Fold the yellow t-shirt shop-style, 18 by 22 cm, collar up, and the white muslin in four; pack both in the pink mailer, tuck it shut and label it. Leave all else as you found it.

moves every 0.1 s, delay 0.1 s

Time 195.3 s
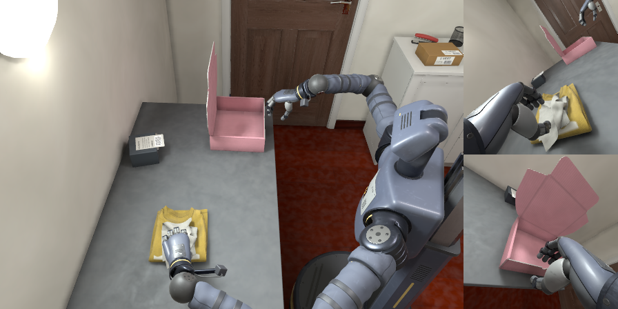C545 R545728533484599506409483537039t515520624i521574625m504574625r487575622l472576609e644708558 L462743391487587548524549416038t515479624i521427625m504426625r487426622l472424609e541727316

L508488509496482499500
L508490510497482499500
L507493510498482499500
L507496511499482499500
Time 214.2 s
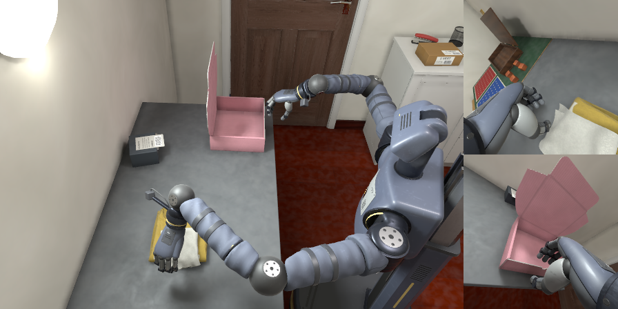C545 R545728533484599506409483537039t515520624i521574625m504574625r487575622l472576609e644709558 L452746383505599510547489588035t515478624i521428625m504428625r487428622l472426609e522706348

L502496500497518502500t500501500i500499500e505497485
L502497500497517503500i500499500m500499500r500499500l500498500e506498484
L501497500497517503500t500501500i500499500
L501497500497518503500t500502500i500499500m500498500r500499500
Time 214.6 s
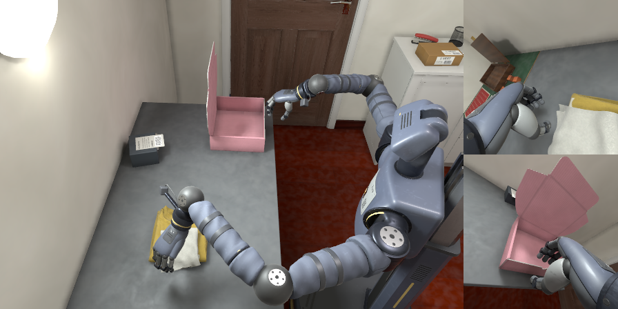C545 R545728533484599506409483537039t515520624i521574625m504574625r487575622l472576609e644708558 L453744382503600504569495572037t515479624i521427625m504427625r487427622l472424609e524704341

L502498500498518503500t500501500
L502499500498518503500t500501500i500499500r500499500l500499500
L502499499498518504500
L502499499498516504500
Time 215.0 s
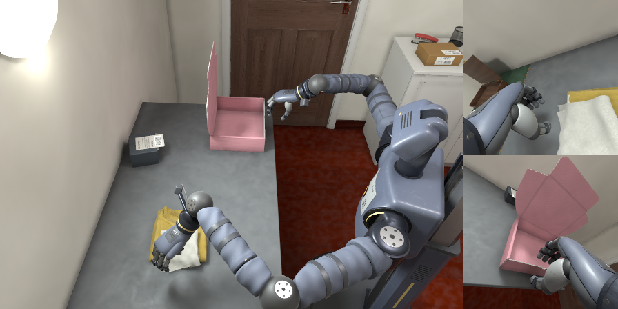C545 R545728533484599506409483537039t515520624i521574625m504574625r487575622l472576609e644708558 L453744382499600499586501551039t515480624i521426625m504426625r487426622l472423609e527705334

L501500500499510502500
hold
L500500500
hold
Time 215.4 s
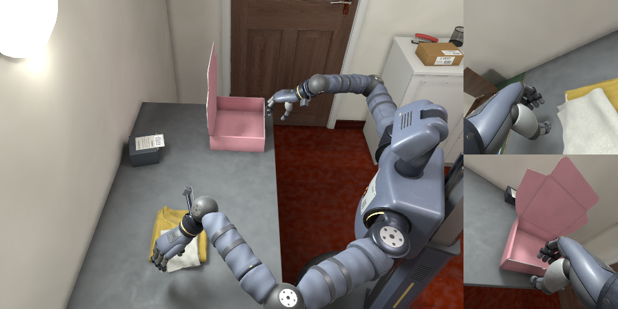C545 R545728533484599506409483537039t515520624i521574625m504574625r487575622l472576609e644708558 L453744382496600498592504539040t515480624i521426625m504426625r487425622l472423609e529705330

hold
hold
L501500500500505502500t500501500
L501499500499510503500i500499500r500499500
L502499499499512504500
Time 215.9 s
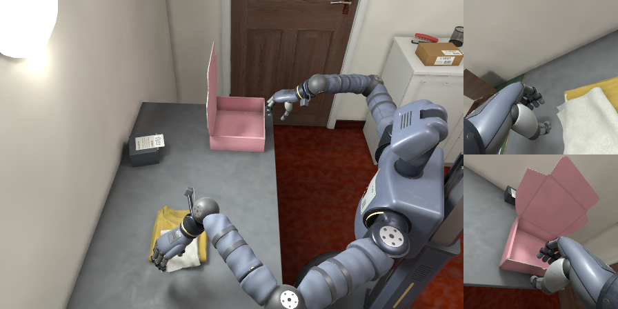C545 R545728533484599506409483537039t515520624i521574625m504574625r487575622l472576609e644708558 L454744382494600498594506535040t515481624i521426625m504426625r487425622l472423609e530706329

L502499499499512504500t500501500m500499500l500499500
L502500499499513504500
L502500499499514504500
L502500498500514504500
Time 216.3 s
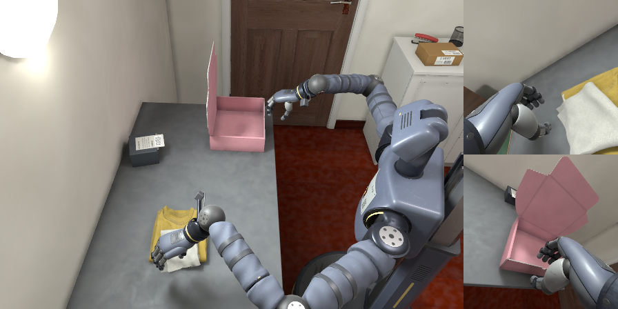C545 R545728533484599506409483537039t515520624i521574625m504574625r487575622l472576609e644708558 L454743382488599498598512516042t515481624i521425625m504425625r487424622l472422610e533707323

L502500498500514505500t500501500i500499500r500499500
L502500499500515505500
L502500499501516505500m500499500l500499500
L502500498501516505500
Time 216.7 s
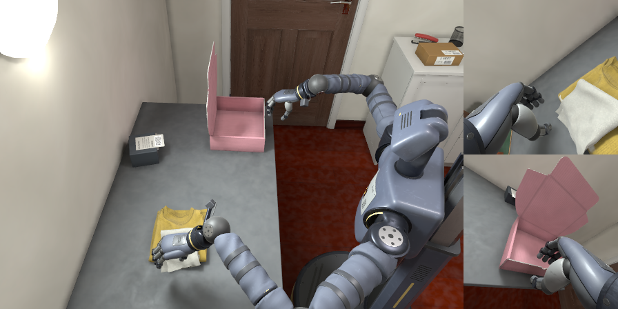C545 R545728533484599506409483537039t515520624i521574625m504574625r487575622l472576609e644708558 L455743381481598501598519494043t515482624i521424625m504425625r487424622l472422610e538708317

L502500498501515505500t500501500r500499500
L502500498502516504500
L502501498502517504500i500499500m500499500l500499500
L502501498502516504500
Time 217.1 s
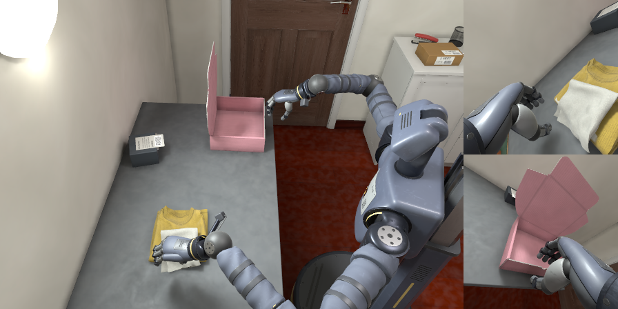C545 R545728533484599506409483537039t515520624i521574625m504574625r487575622l472576609e644708558 L455743381475596508592526470044t515483624i521424625m504424625r487423622l472421610e544710311

L502500498502516505500t500501500r500499500
L502500497502517505500
L502501497503517504500i500499500l500499500
L502501497503516504500
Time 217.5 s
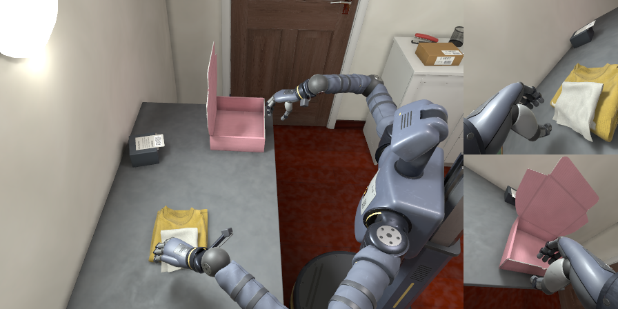C545 R545728533484598506409483537039t515520624i521574625m504574625r487575622l472576609e644708558 L456744380472594518579534449046t514483624i521423625m504423625r487422622l472421610e549711307

L502501498503516504500t501501500m500499500r500499500
L501501498503517504500
L501501497504517503500i500499500l500499500
L501502498504516503500t500501500e498503501
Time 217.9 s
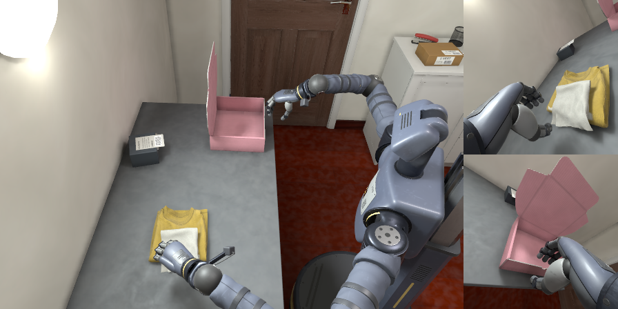C545 R545728533484598506409483537039t515520624i521574625m504574625r487575622l472576609e644708558 L457744380472591529563541434047t515484624i521422625m504422625r487421622l472420610e551712305

L502503498504516503500m500499500r500499500
L502502498504516503500
L501502498504516503500t500501500i500499500l500499500
L501503499504516502500
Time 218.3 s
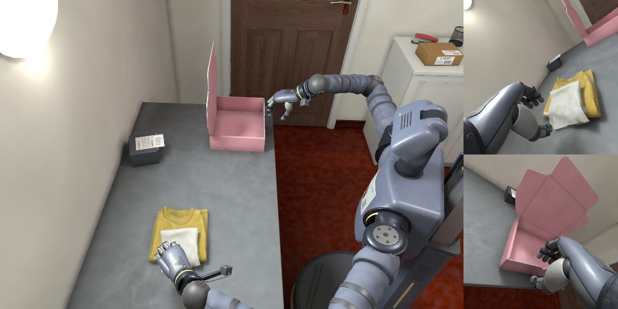C545 R545728533484598506409483537039t515520624i521574625m504574625r487575622l472576609e644708558 L457745379476588541544547423048t515485624i521422625m504421625r487421622l472419610e549714307

L501504499504515502500t500501500m500499500
L501503499504514502500r501499500
L501502498504514501500t500501500i500499500l501499500
L501503498504514501500r500499500
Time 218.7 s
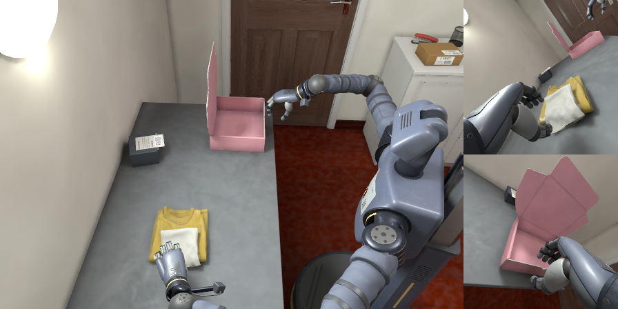C545 R545728533484598506409483537039t515520624i521574625m504574625r487575622l472576609e644708558 L458746379484585551524553419050t515486624i521421625m503420625r488420622l472418610e544717311

L501503498504513501500t500501500
L501503499503512500500e485512519
L501503499503511500500
L500503499502507500500
